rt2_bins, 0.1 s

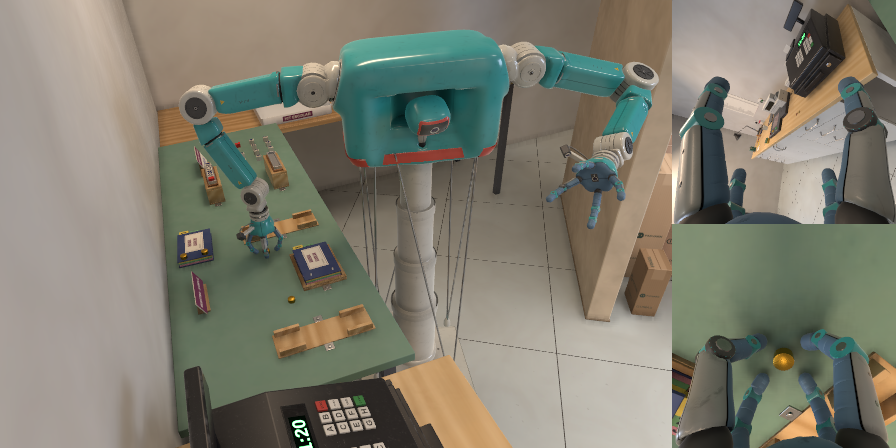R 65 -490 15, 0 -1 -100, -99 -12 0, 50, tips 0 -32 123, 31 0 123, 0 32 123, -32 0 123. L 428 291 355, 76 -64 -11, -63 -69 -36, 126, tips 0 73 123, 73 0 123, 0 -73 123, -73 0 123. Base. Camera 1312 -233 964, -82 -2 -57, 4 100 -8

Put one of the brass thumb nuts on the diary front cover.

0 128 128 128 128 128 128 154 128 128 128 128 128 128 128 128 128 128 128 128 128 128 128 128 128 128 0 128 128 128 128 128 128 128 128 128 128 128 128 128 128 128
